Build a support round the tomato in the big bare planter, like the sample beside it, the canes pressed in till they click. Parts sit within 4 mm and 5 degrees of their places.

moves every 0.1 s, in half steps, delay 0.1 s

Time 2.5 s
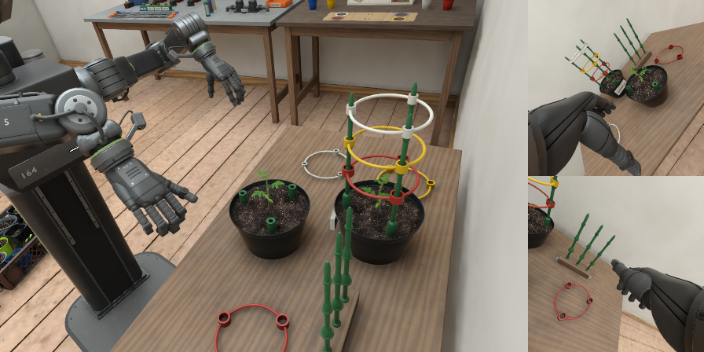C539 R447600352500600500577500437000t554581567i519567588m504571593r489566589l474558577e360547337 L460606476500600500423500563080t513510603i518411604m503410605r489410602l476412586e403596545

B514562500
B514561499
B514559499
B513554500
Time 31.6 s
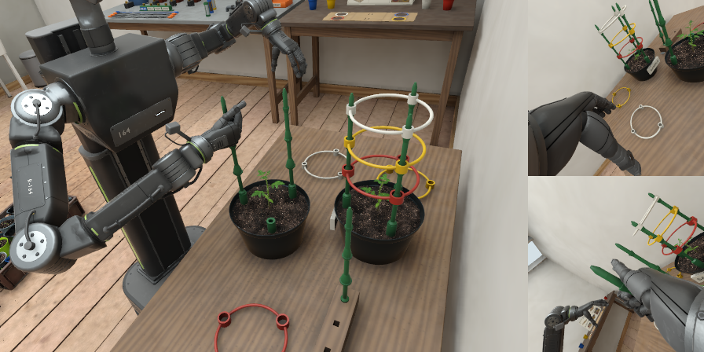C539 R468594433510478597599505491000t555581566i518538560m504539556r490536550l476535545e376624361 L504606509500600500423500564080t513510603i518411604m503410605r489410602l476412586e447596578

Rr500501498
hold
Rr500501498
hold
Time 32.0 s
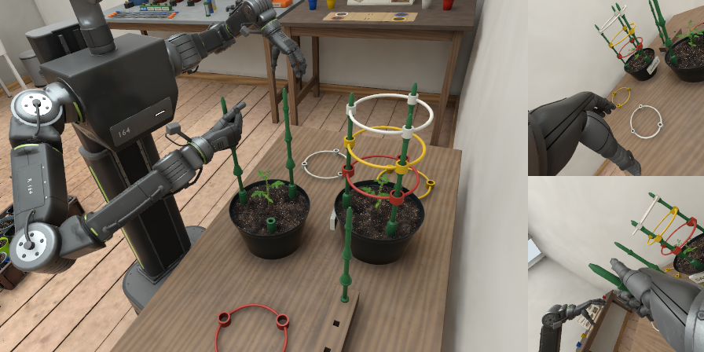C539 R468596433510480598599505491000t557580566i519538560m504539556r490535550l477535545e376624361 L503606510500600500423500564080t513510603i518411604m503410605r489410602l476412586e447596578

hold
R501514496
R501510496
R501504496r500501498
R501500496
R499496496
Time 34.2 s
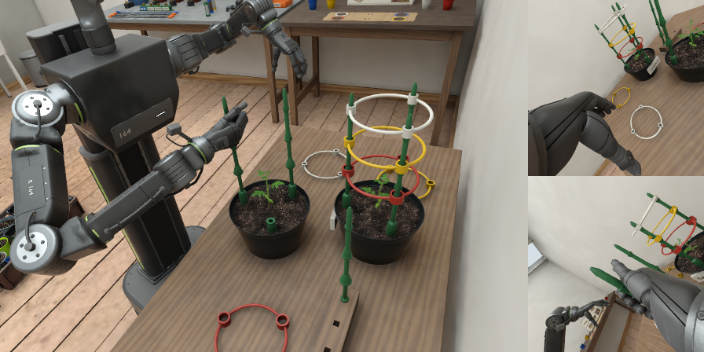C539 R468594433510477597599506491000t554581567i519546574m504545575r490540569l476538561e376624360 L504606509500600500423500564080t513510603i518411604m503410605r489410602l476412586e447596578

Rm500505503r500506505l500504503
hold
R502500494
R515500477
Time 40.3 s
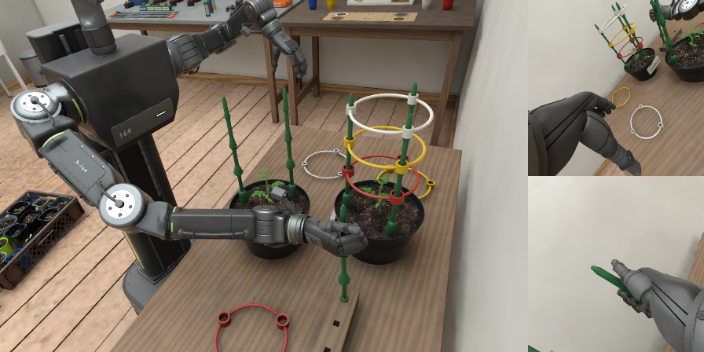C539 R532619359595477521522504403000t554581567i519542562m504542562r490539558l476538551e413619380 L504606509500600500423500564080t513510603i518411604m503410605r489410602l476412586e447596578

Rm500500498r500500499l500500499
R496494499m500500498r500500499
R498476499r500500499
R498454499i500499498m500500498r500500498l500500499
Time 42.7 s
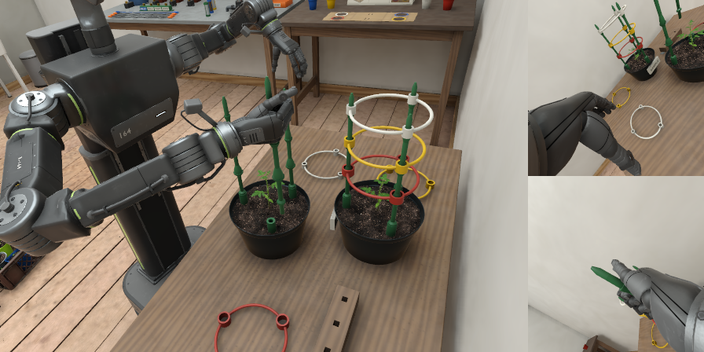C539 R496570396540479589591506460000t554581567i518540561m504541558r490538553l476537548e386597352 L504606509500600500423500564080t513510603i518411604m503410605r489410602l476412586e447596578

R467518542500484500500l500500499
R481524524500490500500
R489522509
Ri500500498
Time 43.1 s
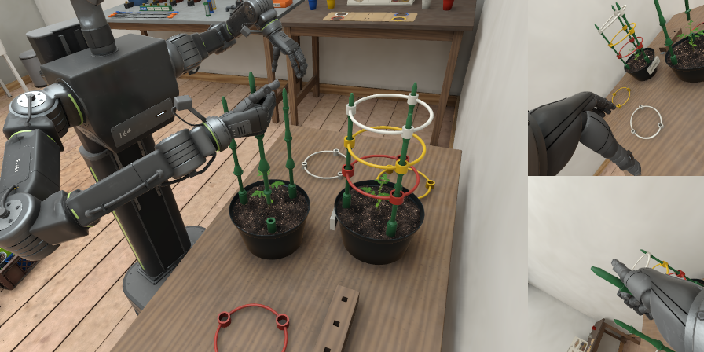C539 R489572405531479593595506469000t554581567i518540561m504540557r490538552l476537548e384600352 L504606509500600500423500564080t513510603i518411604m503410605r489410602l476412586e447596578

R496502501500498500500
hold
hold
R498516501
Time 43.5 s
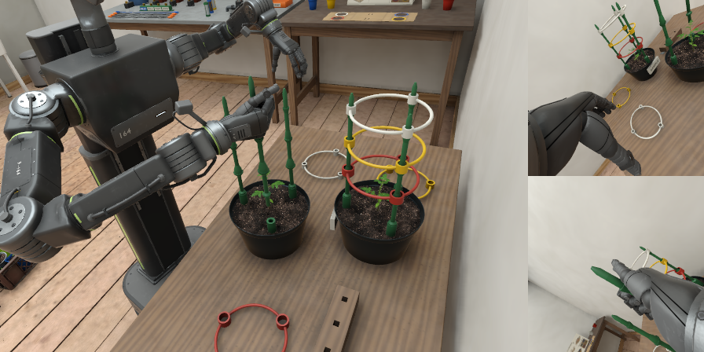C539 R489574405530479593595506471000t554581566i518540560m504540557r490538552l476537548e384602353 L504606509500600500423500564080t513510603i518411604m503410605r489410602l476412586e447596578

R498532501
R497546503
R497548503
R497544503
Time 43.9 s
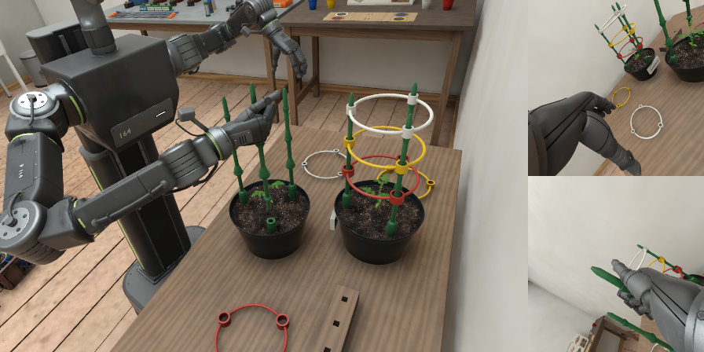C539 R489578406530479593595506471000t554581566i518540560m504540557r490538552l476537548e384605354 L504606509500600500423500564080t513510603i518411604m503410605r489410602l476412586e447596578

R498536501
R498528499
R498522499
R496518499
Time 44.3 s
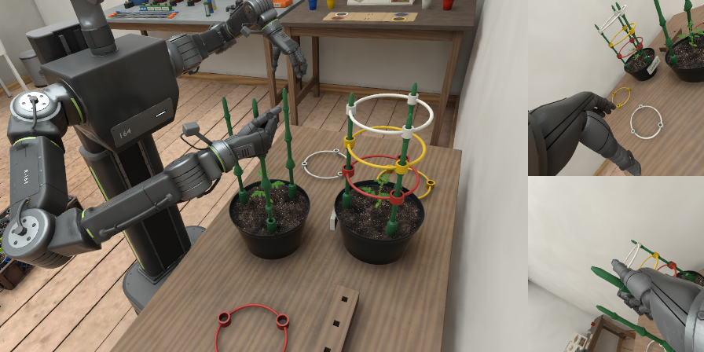C539 R489584406530479593595506471000t554581566i518540560m504540557r490538552l476537548e383611356 L504606509500600500423500564080t513510603i518411604m503410605r489410602l476412586e447596578

R496516499
R496510499
hold
R498500501
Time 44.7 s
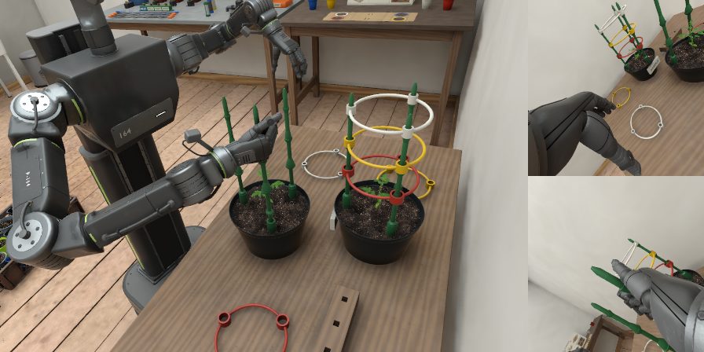C539 R489588406530479593595506471000t554581566i518540560m504540557r490538552l476537548e383614357 L504606509500600500423500564080t513510603i518411604m503410605r489410602l476412586e447596578

hold
hold
R497510497
R495522494502500501500
R495532494
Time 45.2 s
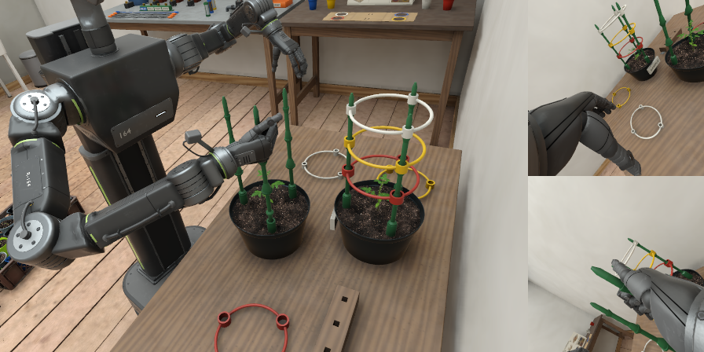C539 R489589406530479593595506471000t554581566i518540560m504540557r490538552l476537548e383614357 L504606509500600500423500564080t513510603i518411604m503410605r489410602l476412586e447596578

R497530497
R496526499
R496520499
R496516499
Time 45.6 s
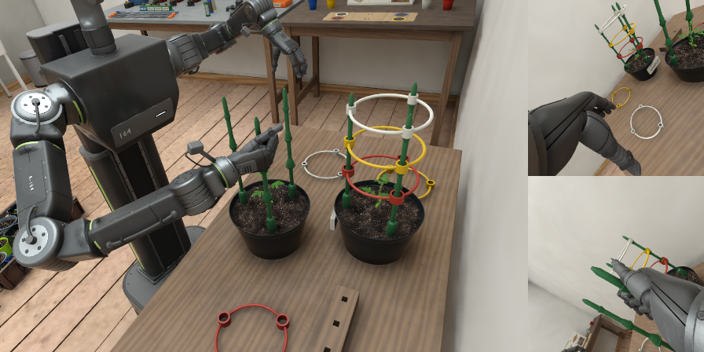C539 R489594405530478593595507471000t554581566i518540560m504540557r490538552l476537548e382619359 L504606509500600500423500564080t513510603i518411604m503410605r489410602l476412586e447596578

R499518498
R499522496
R501526496
Rm500500497
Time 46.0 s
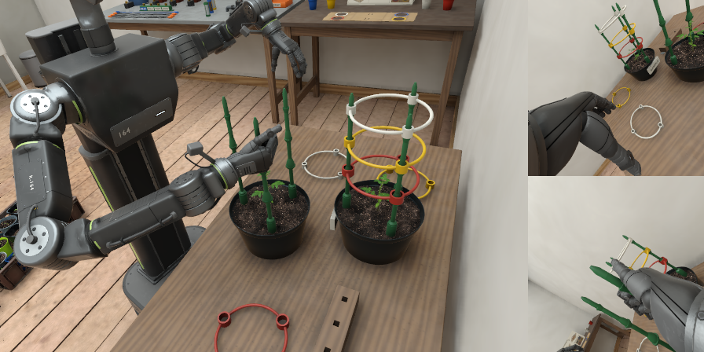C539 R488595406530479593595506471000t555580566i518540560m504540557r490537552l476537548e382619359 L504606509500600500423500564080t513510603i518411604m503410605r489410602l476412586e447596578

R499522496506500500500l499500499
hold
hold
R498518499
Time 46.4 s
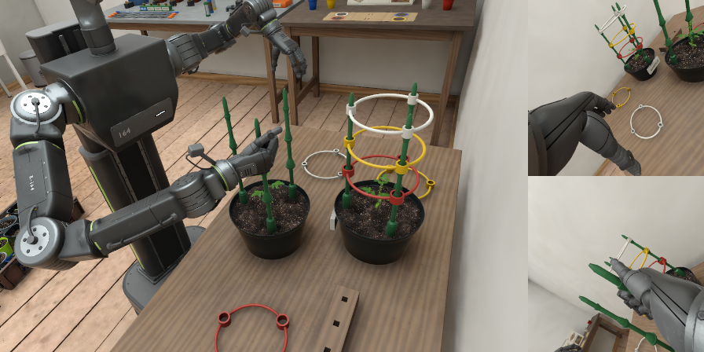C539 R489595405530480593596506471000t557580566i518540560m505540557r490537552l476536548e382620359 L504606509500600500423500564080t513510603i518411604m503410605r489410602l476412586e447596578

hold
R498512499
R498504499
R498498499
R498492499506502500500
Ri501500498
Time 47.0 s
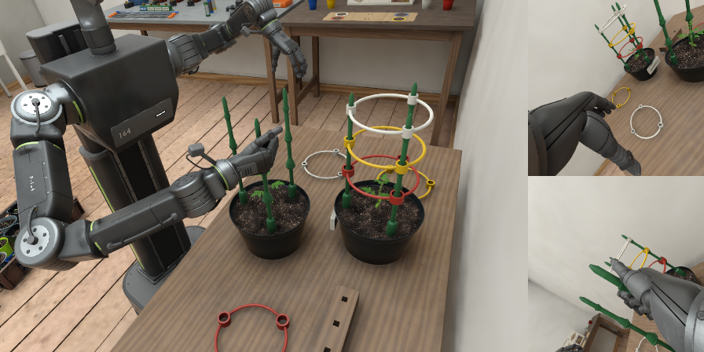C539 R489595405530479593596507471000t556580566i518540560m504540557r490537552l476536547e382619359 L504606509500600500423500564080t513510603i518411604m503410605r489410602l476412586e447596578

R496494499r500501498
hold
hold
Ri500500498
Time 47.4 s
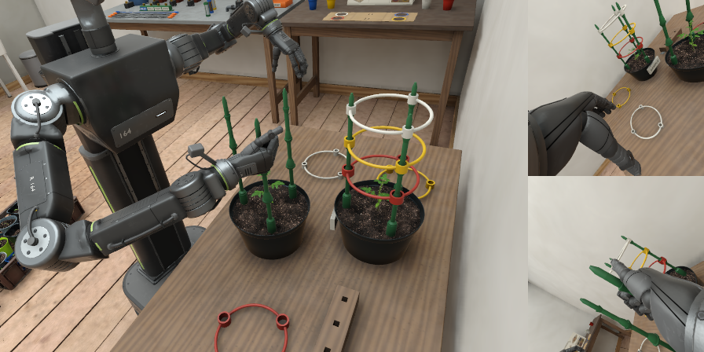C539 R489595405530478593595507471000t555580566i519540560m504539557r490537552l475536547e381620359 L504606509500600500423500564080t513510603i518411604m503410605r489410602l476412586e447596578

Ri500501503m500501505r500500505l500501504
Ri500507511m500506517r500504516l500503513
Ri500513518m500513524r500511525l500508519
Ri500514516m500513520r500513521l500509517
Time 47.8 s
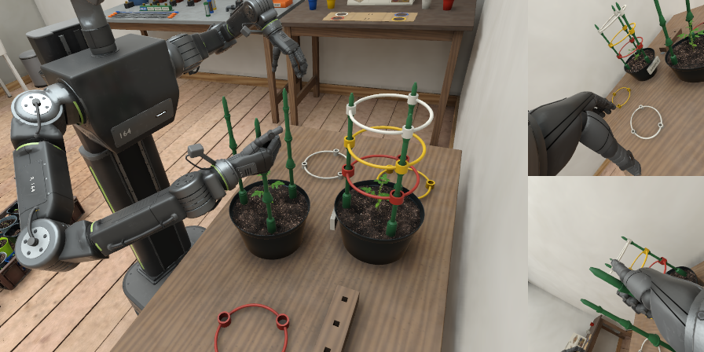C539 R489594405530477593595507471000t554580567i518543567m505541567r490538562l475537555e381620359 L504606509500600500423500564080t513510603i518411604m503410605r489410602l476412586e447596578

Ri500509509m500510511r500510512
Ri500505503m500507506r500508506l499505504
Ri500502501
R498500499
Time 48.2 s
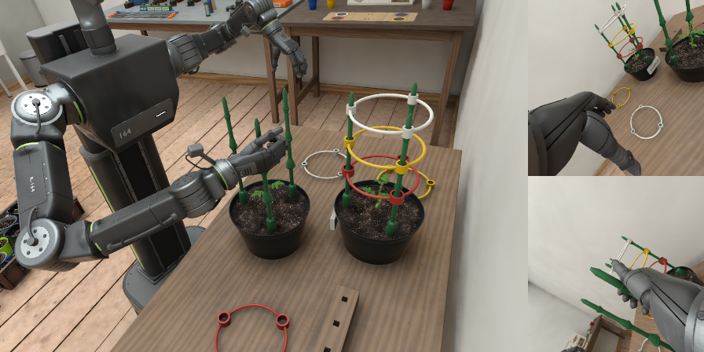C539 R489594405530477593595507471000t554581567i519554580m504555584r490551580l475546569e381620359 L504606509500600500423500564080t513510603i518411604m503410605r489410602l476412586e447596578

R505500483
R515500463t500499500
R522498444
R523500436
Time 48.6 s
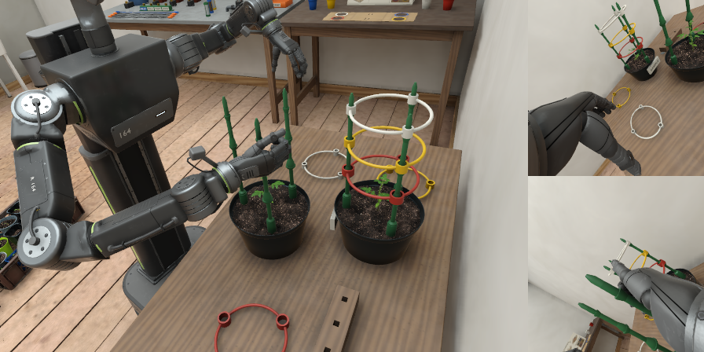C539 R490594402530478593595507471000t554581567i519555580m504556585r490553581l475547569e382620360 L504606509500600500423500564080t513510603i518411604m503410605r489410602l476412586e447596578

R512508437493502502500t501500500
R496522443484506504500
R473542442476510505500e461482476
R455560439469514508500
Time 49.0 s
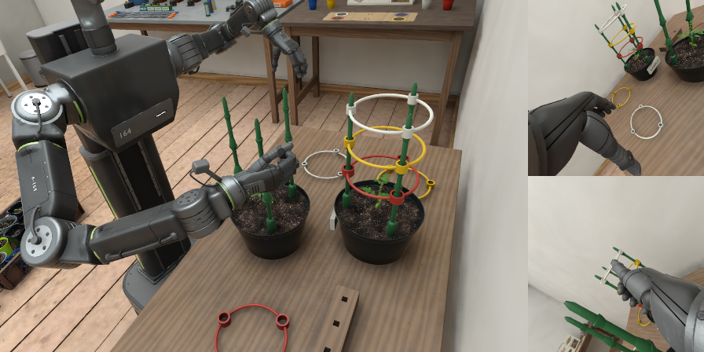C539 R493597391532483593595507469000t555580567i519555581m504556585r490553581l475547569e384619360 L504606509500600500423500564080t513510603i518411604m503410605r489410602l476412586e447596578

R444572434464514510500
R442576435461514514500
R441572439460514516500
R443568444460514517500
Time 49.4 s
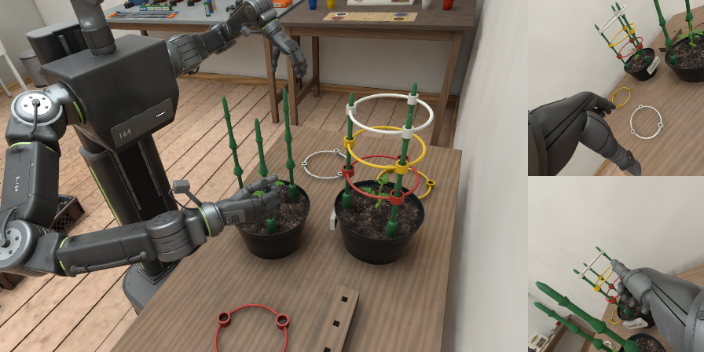C539 R484610379540505591591505459000t555580567i519555581m504556585r490553581l475547569e373616355 L504606509500600500423500564080t513510603i518411604m503410605r489410602l476412586e447596578

R446562449460512517500
R449560454459510519500
R452558457459510519500
R455554460461510520500
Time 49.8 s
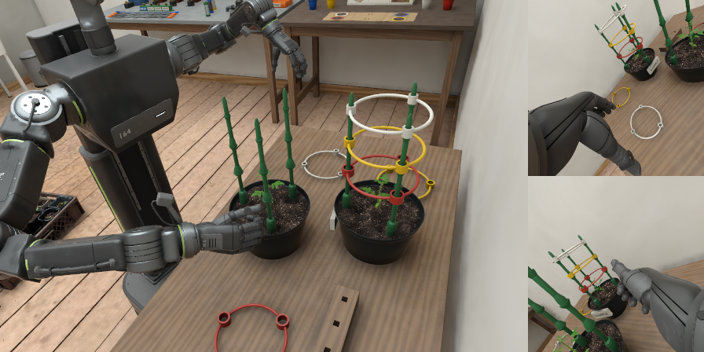C539 R475622370545531584587504451000t555580567i519555581m504556585r490553581l475547569e362611352 L504606509500600500423500564080t513510603i518411604m503410605r489410602l476412586e447596578

R457556463460508522500e466456488
R458556465460508522500e472456490
R459558463460506522500e477460491
R458562465462506524500
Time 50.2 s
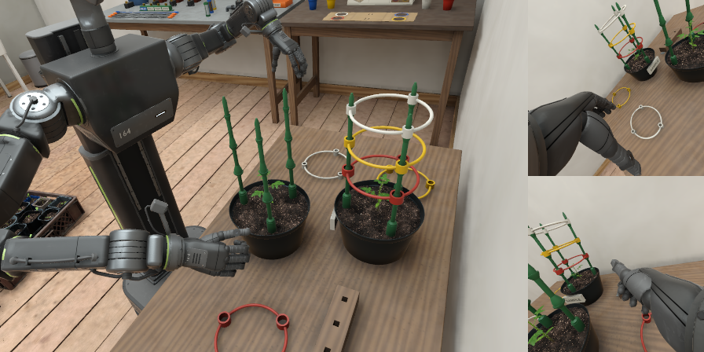C539 R469631364544552573584503447000t555580567i519555581m504556585r490553581l475547569e355603350 L504606509500600500423500564080t513510603i518411604m503410605r489410602l476412586e447596578

R460566466462506524500
R459572467462504524500
R459582467462504524500
R461590470462502524500
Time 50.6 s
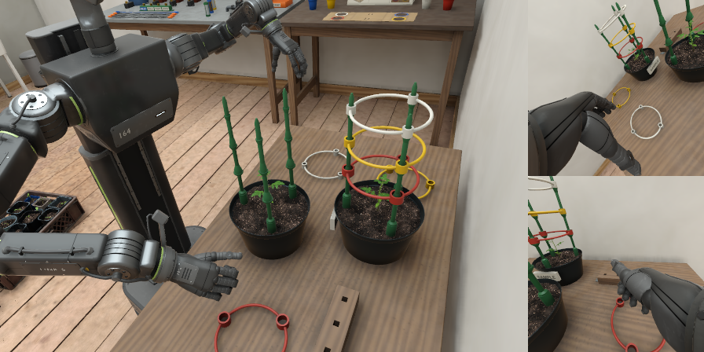C539 R461645357537575555582502443000t555580567i519555581m504556585r490553581l475547569e352599349 L504606509500600500423500564080t513510603i518411604m503410605r489410602l476412586e447596578

R465592475465502521500
R475588480470500516500
R482574489478500512500
R490556493485500508500
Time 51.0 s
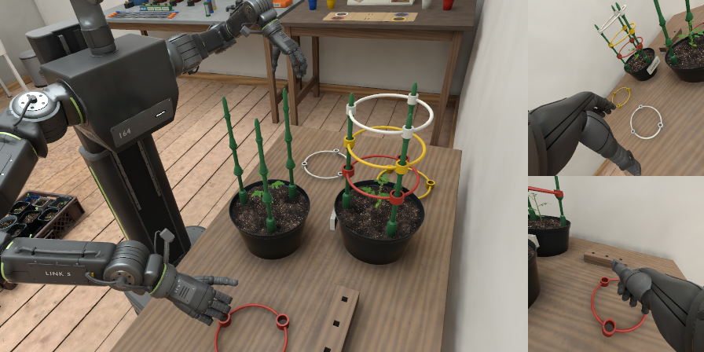C539 R456661352527588539581500442000t555580567i519555581m504556585r490553581l475547569e352602350 L504606509500600500423500564080t513510603i518411604m503410605r489410602l476412586e447596578

R494532498492502506500
hold
hold
hold
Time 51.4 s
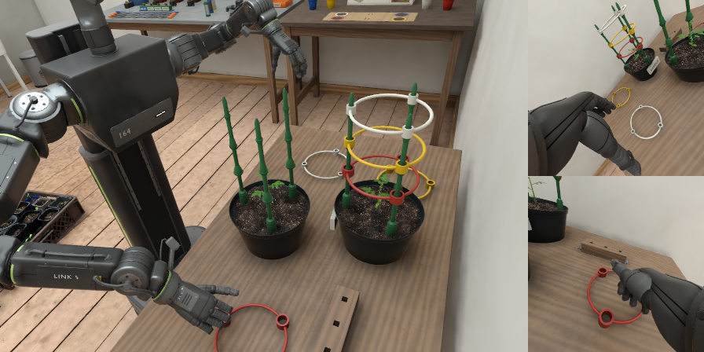C539 R455667351525591534581500441000t555580567i519555581m504556585r490553581l475547569e353605350 L504606509500600500423500564080t513510603i518411604m503410605r489410602l476412586e447596578

hold
Rt505493505i500502508m500502502r500499500
Rt509469520i500511520m500508509r500495497l501498499
Rt496442534i501525524m501519517r500489491l503493495
Rt465425532i501529515m501525516r501483483l505488488
Rt455437519m501523509r501486481l508488484
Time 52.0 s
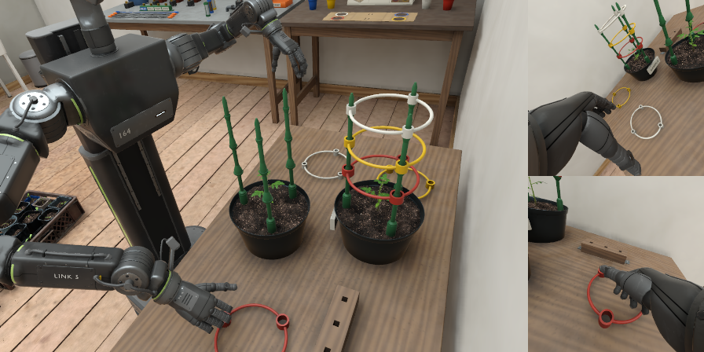C539 R455667351524591534581500441000t563555585i519567601m504564595r490548578l474544568e353605350 L504606509500600500423500564080t513510603i518411604m503410605r489410602l476412586e447596578

Rt460460504i501510498m501515503r501492487
Rt479481498m500508501r501498493l503497492
Ri500502499r501499495
Rt496497499
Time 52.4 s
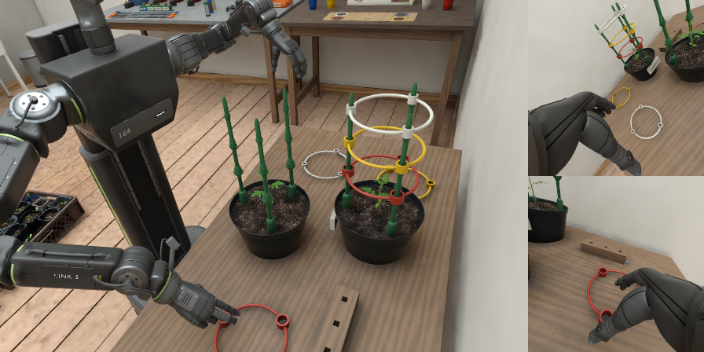C539 R455667351525591534581500441081t516492604i520587605m505588605r491534559l482533552e353605350 L504606509500600500423500564080t513510603i518411604m503410605r489410602l476412586e447596578

R498504499t498504501i500499500m500496500l500500499
R498522499t499510501i500493500m500490500
R498542501t500513501i500491500m500488500
R499552502t500513500m500488500
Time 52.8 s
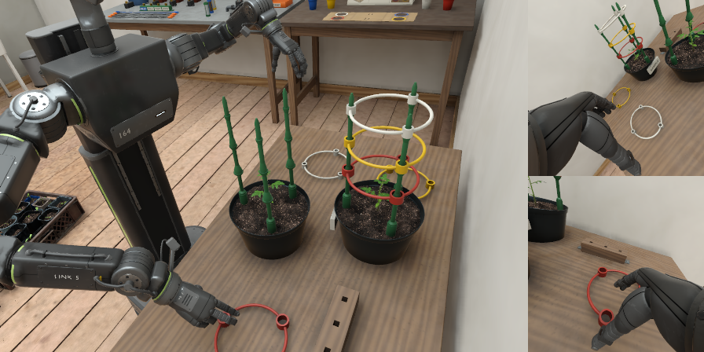C539 R455668351525591534581500441078t513494604i520583606m505585605r492534556l482533550e353605350 L504606509500600500423500564080t513510603i518411604m503410605r489410602l476412586e447596578

R499552502t500511500i500492499m500488500
R499544502t500503500i500501500m500498500
R498534501t500513500i500494500m500493500r500500498l500500499
R498520499t500503500i500497500m500497500r499500500l501500500
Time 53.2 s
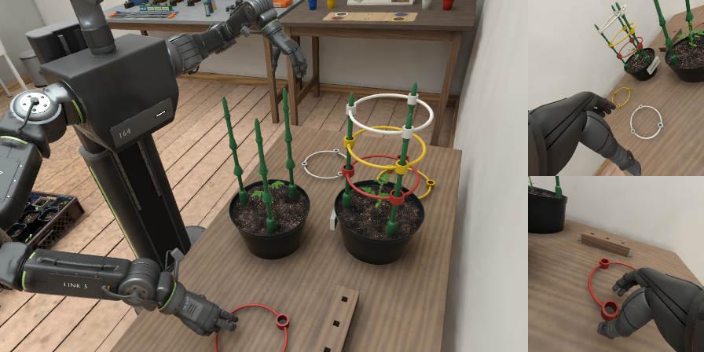C539 R455677351524591535581500441053t513507605i520573606m505572605r492534556l482533550e355609352 L504606509500600500423500564080t513510603i518411604m503410605r489410602l476412586e447596578

Ri500497500l501500500
R498502499t500499500i500501500r500500501l500500501
Rt500498500i500498500
Rt500499500
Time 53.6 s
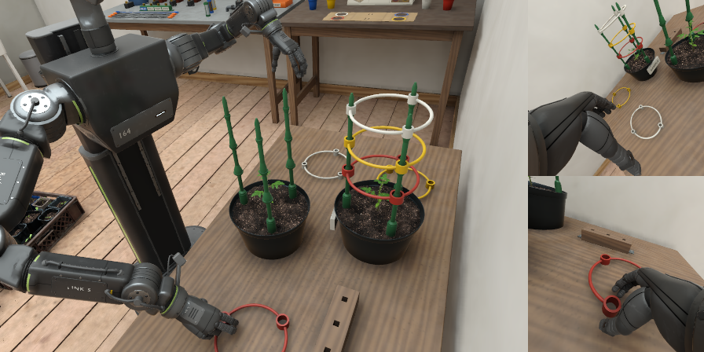C539 R455680351525591534581500441046t513511605i520570606m505569605r492534556l482533550e356611352 L504606509500600500423500564080t513510603i518411604m503410605r489410602l476412586e447596578

hold
hold
hold
R500500500
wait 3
Rt500502500i500497500m500497500
Rt500505500i500495500m500495500
Rm500495500
Rt500505500i500495500m500495500
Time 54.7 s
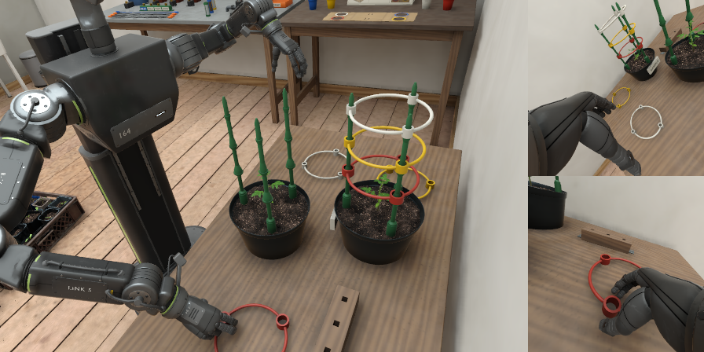C539 R455680351525591534581500441042t513512605i519566606m505566605r492534556l482533550e356611352 L504606509500600500423500564080t513510603i518411604m503410605r489410602l476412586e447596578

Rt500504500i500494500m500495500
Rt500504500i500494500m500495500
Rt500504500i500494500m500495500
Rt500505500i500494500m500495500
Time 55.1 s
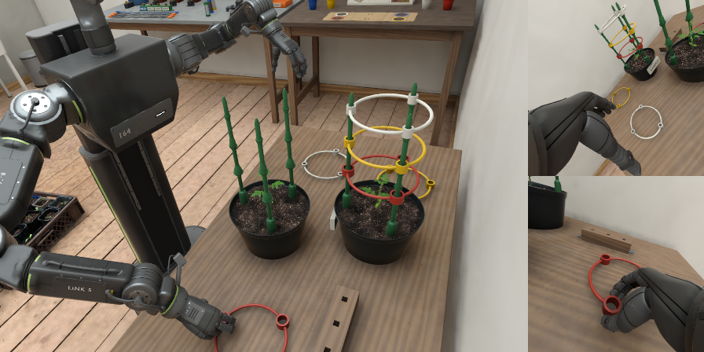C539 R455680351525591534581500441030t513517605i519560606m505560605r492534556l482533550e356611352 L504606509500600500423500564080t513510603i518411604m503410605r489410602l476412586e447596578

Rt500505500i500494500m500495500
Rt500500499i500498500m500495500
Rt500505499i500497499m500499499l500500499
Rt501511497i500495498m500497498r500500498l500500498
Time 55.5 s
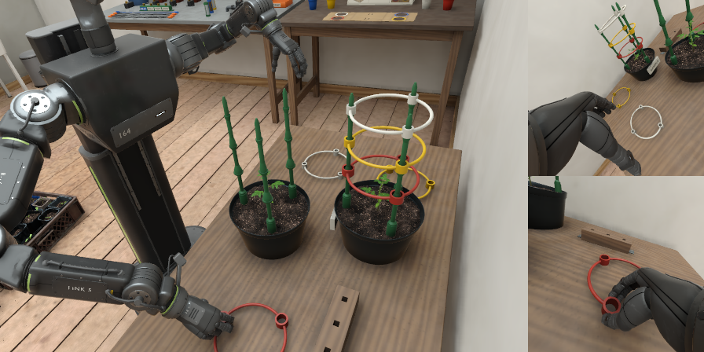C539 R455680351525591534581500441024t513519605i520556606m505556606r492534556l482533550e356611352 L504606509500600500423500564080t513510603i518411604m503410605r489410602l476412586e447596578

Rt501517497i499493498m500496498l501500498
Rt501516496m500495498r500500497l501500498
Ri499492498m500494498l501501498
Rt501509498i499494498m500495498r500500498
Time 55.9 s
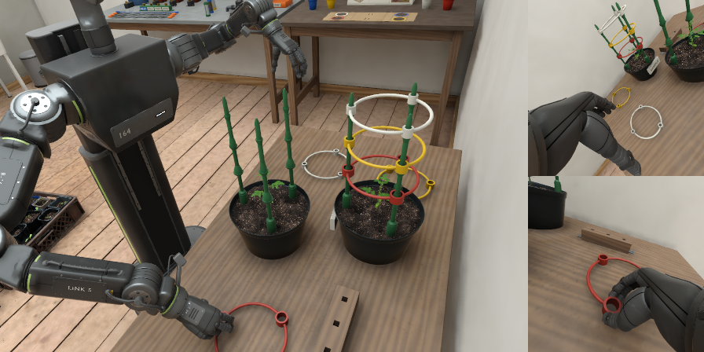C539 R455680351524591534581500441022t513521604i520555606m505556605r492533554l482533548e356611352 L504606509500600500423500564080t513510603i518411604m503410605r489410602l476412586e447596578

R498494501r500500498l500500498
R498476501r500500498l500500498e498482493
R498450501t501510498m500496499r500500498
R499418504500502500500
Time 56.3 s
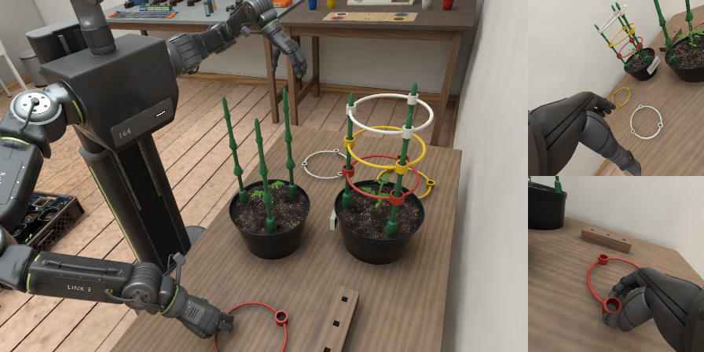C539 R455679351524591534581500441023t513520604i520555605m505556605r492533551l482533546e356610352 L504606509500600500423500564080t513510603i518411604m503410605r489410602l476412586e447596578

R497394510500504500500r500500498l500500498
R495376517500508500500t501511497i499493498m500495498
R493368525500512500500t501513497m500494498r500501498l500501498
R493364531501514498500t502514497i499492498
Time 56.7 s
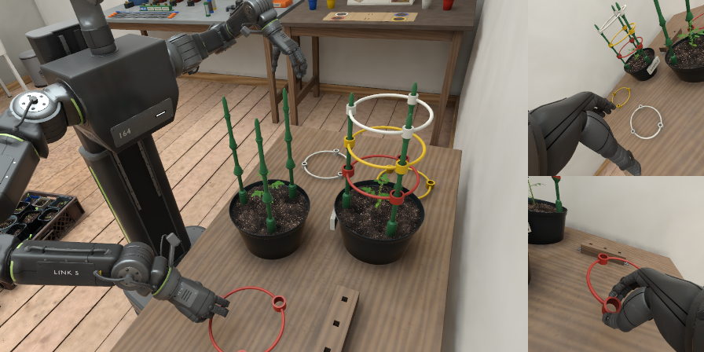C539 R455663353525591533580500439023t513520604i520555605m505556605r492533549l482534544e352603350 L504606509500600500423500564080t513510603i518411604m503410605r489410602l476412586e447596578

R492362535500514500500
R491364539500514500500r499501499e492450491
R490364541500514500500e502450492
R489366545500516500500
